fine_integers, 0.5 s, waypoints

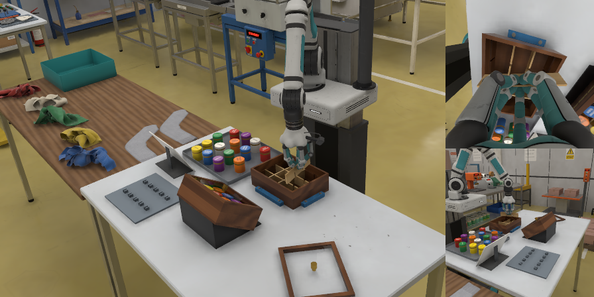R 376 221 120, -2 2 -100, 70 -71 -2, 5, tips 0 -13 146, 11 -6 145, 6 8 148, -5 7 147, -10 -2 148. Base. Camera 1522 1267 1044, -55 -69 -48, -75 66 -10
37553,22118,11961,-28858,-11865,194,473,0,-1325,14578,1120,-569,14489,562,782,14796,-469,673,14702,-950,-241,14775,0,0,0

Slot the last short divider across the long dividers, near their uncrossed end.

37208,22180,10582,-30045,-11680,643,160,-100,-126,13879,19,330,13689,-786,-1001,13343,789,-1004,13300,1045,374,13375,-20,-13,-1
